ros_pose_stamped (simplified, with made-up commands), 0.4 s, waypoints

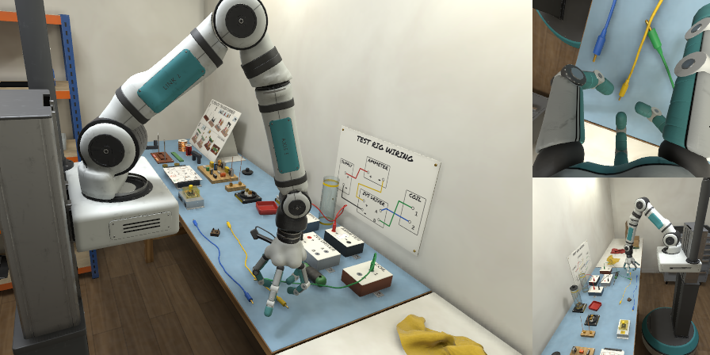R 416 -142 51, -5 4 -100, 89 -46 -6, 44, tips 0 -30 133, 113 -37 129, 17 24 133, -18 24 133, -113 -37 129. Base. Camera -39 -802 665, 47 80 -36, 87 -48 7
pose: {position: {x: 0.4160, y: -0.1421, z: 0.0515}, orientation: {x: -0.853, y: -0.521, z: 0.011, w: 0.028}}
gripper: {position: 0.0441}
thumb: {thumb_x: 0.0000, thumb_y: -0.0302, thumb_z: 0.1329}
index: {index_x: 0.1132, index_y: -0.0371, index_z: 0.1287}
middle: {middle_x: 0.0173, middle_y: 0.0242, middle_z: 0.1331}
ring: {ring_x: -0.0178, ring_y: 0.0244, ring_z: 0.1331}
little: {little_x: -0.1129, little_y: -0.0370, little_z: 0.1288}
base: {forward: 0.0000, left: 0.0000, turn_left: 0.000}

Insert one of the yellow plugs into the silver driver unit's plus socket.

pose: {position: {x: 0.4063, y: -0.1269, z: 0.0526}, orientation: {x: -0.940, y: -0.339, z: 0.015, w: 0.042}}
gripper: {position: 0.0443}
thumb: {thumb_x: 0.0000, thumb_y: -0.0303, thumb_z: 0.1329}
index: {index_x: 0.1130, index_y: -0.0371, index_z: 0.1289}
middle: {middle_x: 0.0173, middle_y: 0.0244, middle_z: 0.1330}
ring: {ring_x: -0.0179, ring_y: 0.0244, ring_z: 0.1330}
little: {little_x: -0.1133, little_y: -0.0372, little_z: 0.1283}
